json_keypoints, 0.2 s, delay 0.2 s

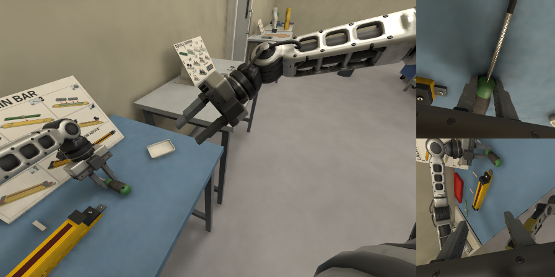R 390 -105 264, 0 81 -59, 0 -59 -81, 60. L 543 160 14, -21 -21 -96, 70 -72 0, 27. Base. Head -22 40. Camera 118 -32 479, 71 -29 -65, -38 -92 0
{"right": {"points": [389.7, -201.5, 334.9, 390.1, -81.1, 296.2, 390.1, -128.4, 231.7]}, "left": {"points": [568.4, 184.4, 129.2, 559.4, 143.1, 14.5, 527.0, 176.4, 14.4]}, "base": [0.0, 0.0, 0.000], "head": [-0.392, 0.703]}

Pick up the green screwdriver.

{"right": {"points": [389.7, -201.4, 323.9, 390.2, -81.0, 285.2, 390.1, -128.3, 220.7]}, "left": {"points": [567.8, 183.5, 148.7, 549.8, 151.6, 34.0, 535.8, 166.0, 33.9]}}
